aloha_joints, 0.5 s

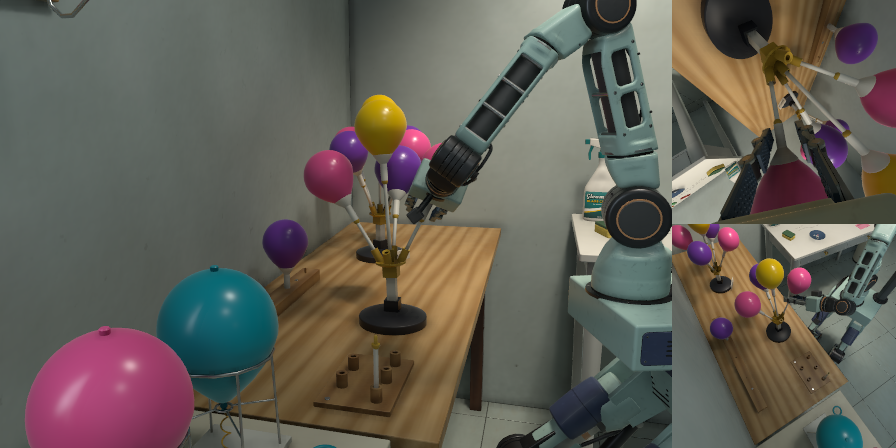R joints 20 9 28 132 109 -75 -15, 374 -214 258, 4 -89 -46, 91 -16 39, 40. Torso joints 206. Base. Camera 591 1079 517, -2 -98 -22, -100 3 -3
[0.351, 0.150, 0.480, 2.306, 1.900, -1.307, -0.270, 0.29, 0.206, 0.000, 0.000, 0.000]

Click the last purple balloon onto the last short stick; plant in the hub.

[0.309, 0.053, 0.527, 2.283, 2.031, -1.317, -0.379, 0.29, 0.206, 0.000, 0.000, 0.000]
